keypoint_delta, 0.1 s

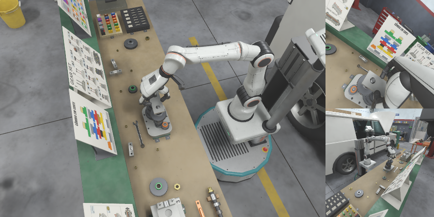R -25 1032 667, 13 99 4, -95 14 -27, 27, tips 23 33 160, 23 99 160, 9 64 89, -15 60 79, -31 60 73. Base. Camera 2060, 1 85 52, 100 -1 0

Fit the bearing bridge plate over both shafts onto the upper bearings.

R501507499485502497514497506t502519492i502485495m500499501r501500500l501499500 B500500500
